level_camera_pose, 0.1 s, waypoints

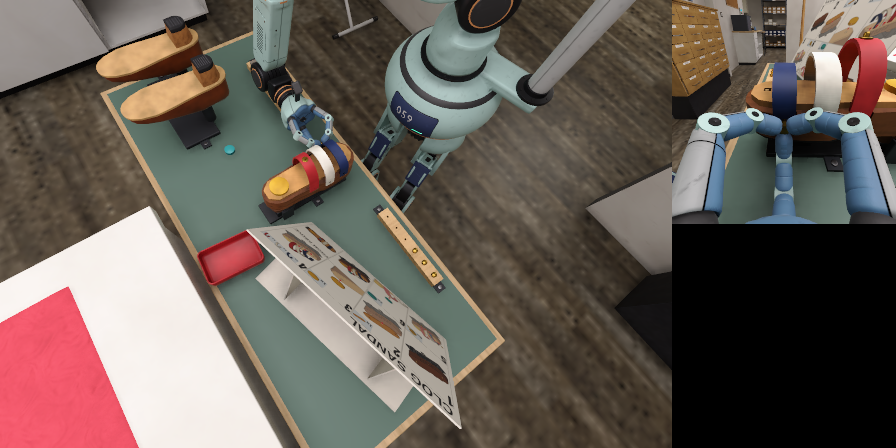R 14 664 452, 58 7 -81, -73 49 -48, 7, tips 0 -11 132, 10 6 132, -10 6 132. Base. Camera 746, 7 94 35, 100 -7 0
R504666363558507419427549452007t500500500i500500500m500500500 B500500500

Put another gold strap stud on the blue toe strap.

R504666362559507419427549452000t500505497i493496495m507496495
